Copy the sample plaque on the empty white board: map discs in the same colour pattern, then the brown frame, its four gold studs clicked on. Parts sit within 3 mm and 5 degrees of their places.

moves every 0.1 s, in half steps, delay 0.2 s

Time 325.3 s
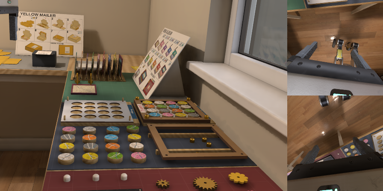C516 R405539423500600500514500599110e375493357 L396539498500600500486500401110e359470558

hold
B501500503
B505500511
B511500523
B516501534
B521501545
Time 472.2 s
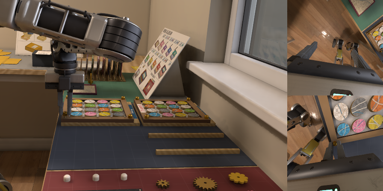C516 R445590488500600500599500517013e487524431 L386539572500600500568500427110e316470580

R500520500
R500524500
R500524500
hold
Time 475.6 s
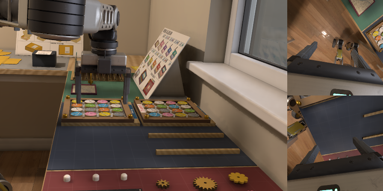C516 R477569456500600500599500517110e465509385 L386539571500600500568500427110e316470580

hold
hold
hold
hold
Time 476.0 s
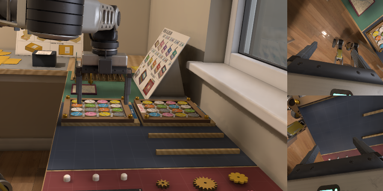C516 R477569456500600500599500517110e464509385 L386539572500600500568500427110e316470580

hold
hold
hold
hold
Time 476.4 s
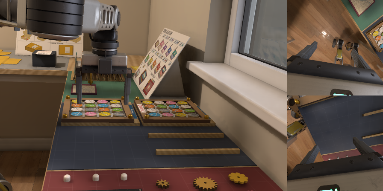C516 R477569456500600500599500517110e464509385 L386539571500600500568500427110e316470580

done
